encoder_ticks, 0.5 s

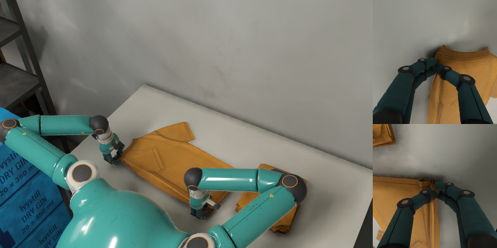R joints 123 51 -82 140 84 -84 -65, 344 -57 29, 19 1 -98, -98 -2 -19, 0, tips 0 -6 145, 12 7 145, -12 9 146. L joints 128 126 -106 143 -95 70 44, 347 379 28, 20 1 -98, 98 1 20, 0, tips 0 8 144, 12 -5 146, -12 -5 146. Torso joints 352. Camera -362 -589 1327, 55 46 -70, 60 -80 -5
3442,2631,1111,3637,3001,1088,1309,0,0,-6,145,12,7,145,-12,9,146,3499,3486,837,3678,967,2839,2553,0,0,8,144,12,-5,146,-12,-5,146,352

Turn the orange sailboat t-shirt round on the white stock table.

3438,2623,1108,3641,3001,1087,1319,0,0,21,127,12,-12,135,-12,-14,135,3491,3489,834,3684,965,2840,2554,0,0,-18,128,12,18,134,-12,16,134,352
